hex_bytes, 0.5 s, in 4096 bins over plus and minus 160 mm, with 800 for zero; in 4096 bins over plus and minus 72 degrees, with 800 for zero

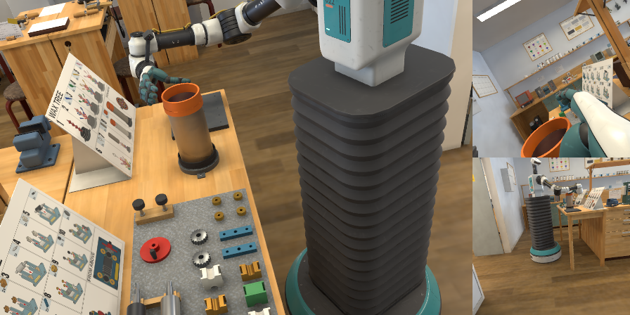R -264 555 1075, 83 22 -51, -43 -32 -84, 96, tips 15 -28 114, 21 122 114, 4 123 114, -12 123 111, -27 113 96. Base. Camera 1657, -10 60 79, 99 16 0

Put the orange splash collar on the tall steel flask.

AB459E5898008008000008008008008008008008008008008008008007F88247E1800800800
